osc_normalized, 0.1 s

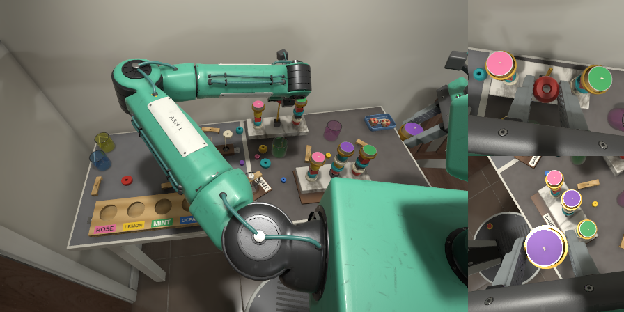R 370 -55 338, 7 49 -87, 99 -13 0, 46. L 614 224 196, 59 13 -80, 22 -98 0, 28. Base. Camera -59 250 788, 57 13 -81, 15 -99 -4

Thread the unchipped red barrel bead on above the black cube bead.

[0.000, 0.000, 0.000, 0.000, 0.000, 0.000, 0.41, 0.005, -0.008, -0.023, 0.000, 0.000, 0.000, 0.71, 0.000, 0.000, 0.000]
